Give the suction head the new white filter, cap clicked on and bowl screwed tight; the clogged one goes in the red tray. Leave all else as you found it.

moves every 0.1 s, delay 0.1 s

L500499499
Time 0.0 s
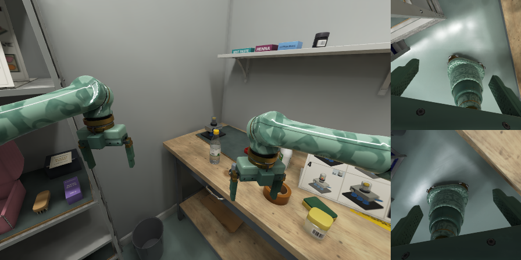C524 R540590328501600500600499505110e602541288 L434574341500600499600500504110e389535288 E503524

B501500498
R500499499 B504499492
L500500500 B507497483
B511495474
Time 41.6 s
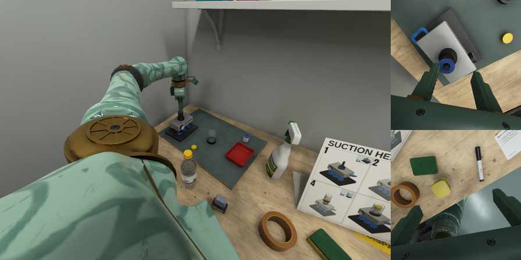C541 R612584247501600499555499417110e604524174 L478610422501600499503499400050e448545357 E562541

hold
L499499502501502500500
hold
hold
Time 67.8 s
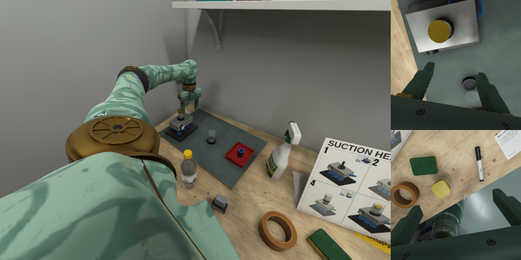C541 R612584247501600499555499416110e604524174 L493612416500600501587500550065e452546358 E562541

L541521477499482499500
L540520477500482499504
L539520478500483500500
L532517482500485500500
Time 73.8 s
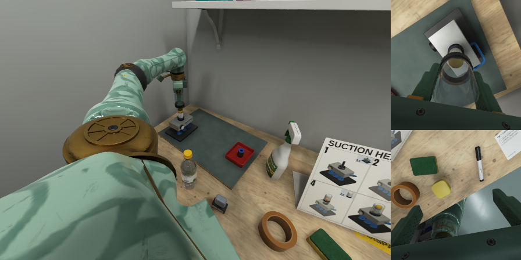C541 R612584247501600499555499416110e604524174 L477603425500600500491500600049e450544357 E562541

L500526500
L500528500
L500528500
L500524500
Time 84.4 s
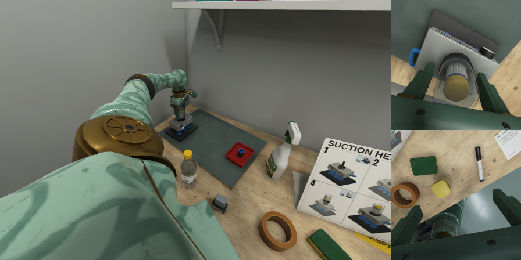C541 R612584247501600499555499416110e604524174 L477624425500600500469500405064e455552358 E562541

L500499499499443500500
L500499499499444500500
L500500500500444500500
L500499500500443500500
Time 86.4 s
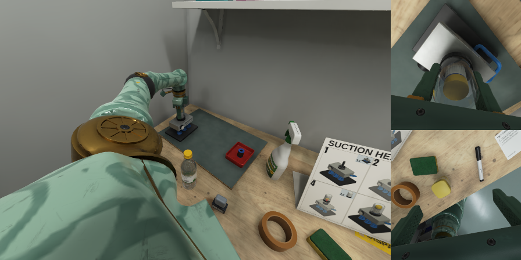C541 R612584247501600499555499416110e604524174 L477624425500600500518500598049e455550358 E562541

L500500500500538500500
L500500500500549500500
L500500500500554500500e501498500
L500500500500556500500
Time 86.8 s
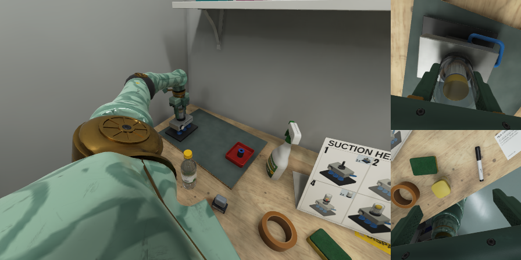C541 R612584247501600499555499416110e604524174 L477624425500600500570500572049e455551358 E562541

L500500500500555500500
L500500500500555500500
L500500501500556500500
L500500501500556500500
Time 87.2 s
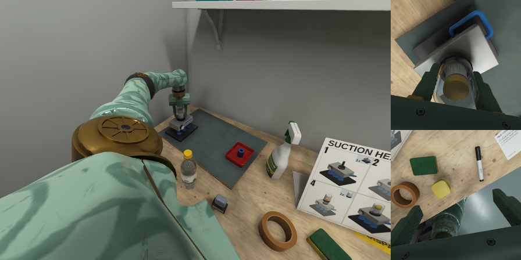C541 R612584247501600499555499416110e604524174 L477624425500600500600500499049e455551358 E562541

L500500501501555500500
L500500500501556500500
L500501500501556500500
L500501500501556500500
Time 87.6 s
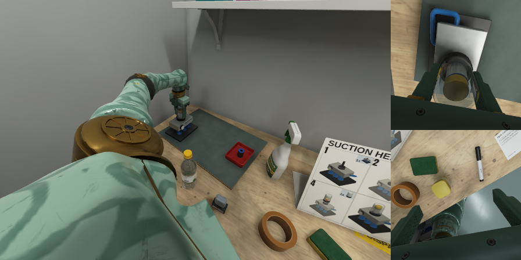C541 R612584247501600499555499416110e604524174 L477624425500600500568500426049e455551358 E562541

L500501500501555500500
L501501500501555500500e500498501
L501501500501552500500
L501501500501544500500
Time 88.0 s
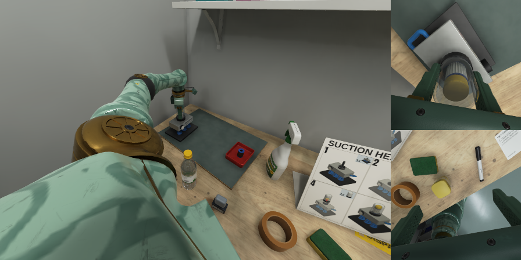C541 R612584247501600499555499416110e604524174 L477624425500600500486500401049e456551358 E562541

L500501500500536500500
L500501500500529499500
L500501500501525499500
L501501500500525500500
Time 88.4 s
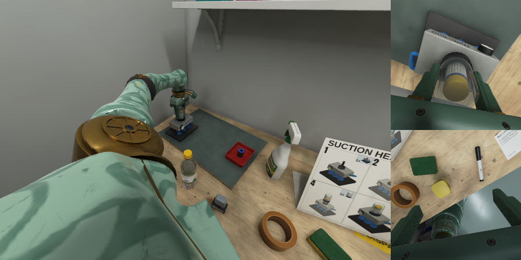C541 R612584247501600499555499416110e604524174 L477624425500600500447500415049e456552358 E562541

L501501500500524499500
L500501500500523499500
L500501500500518499500
hold
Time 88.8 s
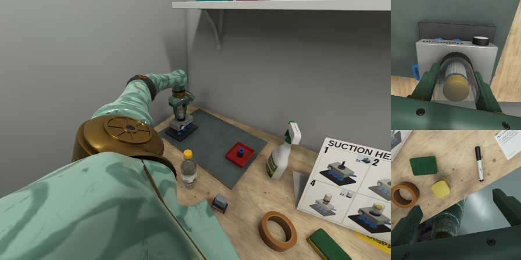C541 R612584247501600499555499416110e604524174 L477624425500600500424500435050e456552358 E562541

L500501499500506500500
hold
hold
L500501499500504500521
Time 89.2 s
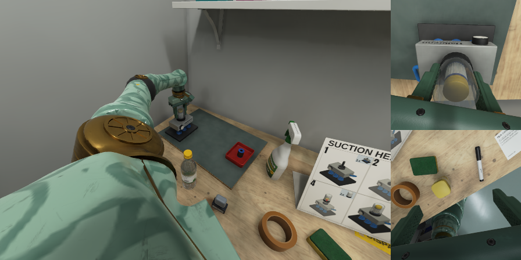C541 R612584247501600499555499416110e604524174 L477624425500600500422500438049e456552358 E562541

hold
hold
L500499500
L500494500
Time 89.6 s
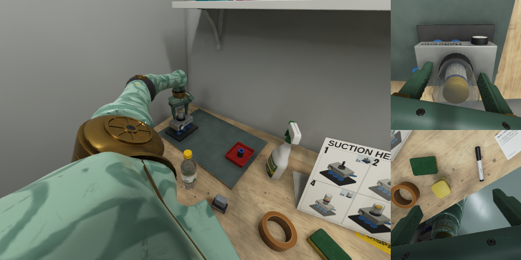C541 R612584247501600499555499416110e604524174 L477625425500600500420500440070e456552358 E562541

L500487500
L499477500
L499466499
L503461497500499500504
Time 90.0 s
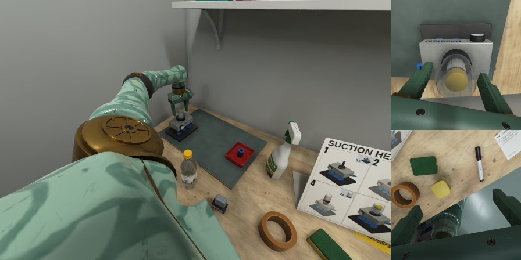C541 R612584247501600499555499416110e604524174 L477615425500600500420500441070e453549358 E562541

L508461493
L518469485500500500511
L530480476
L537489470500500500510
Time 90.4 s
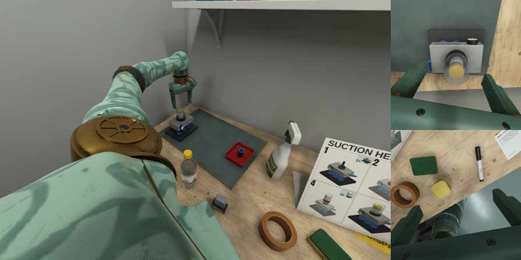C541 R612584247501600499555499416110e604524174 L482603420500600501420500440086e449545357 E562541

L539492468
L533494472499500500505
L524496480
L515498488499500499500
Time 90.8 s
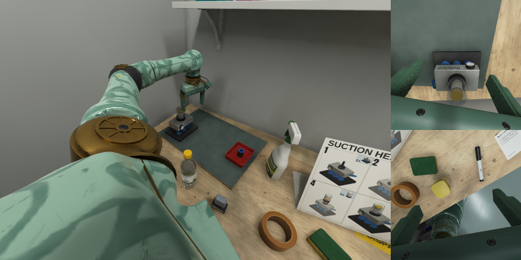C541 R612584247501600499555499416110e604524174 L497600409499600501420500440101e447544356 E562541

hold
hold
L500500499
hold
hold
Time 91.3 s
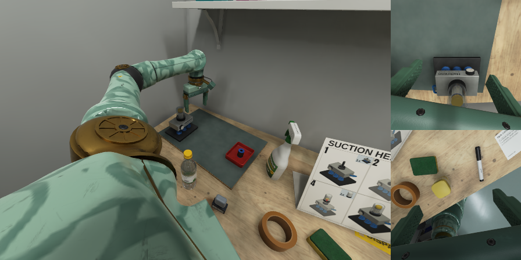C541 R612584247501600499555499416110e604524174 L499600407500600500420500440101e447544356 E562541

hold
hold
hold
hold
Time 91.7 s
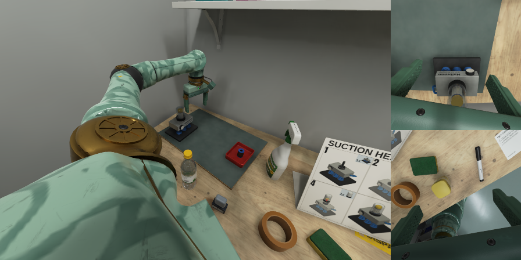C541 R612584247501600499555499416110e604524174 L500600407500600500420500440101e447544357 E562541

hold
hold
hold
hold
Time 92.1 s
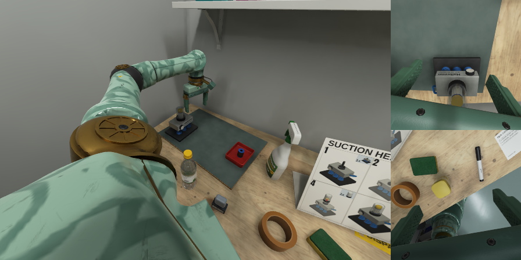C541 R612584247501600499555499416110e604524174 L500600407500600500420500440101e447544356 E562541

done
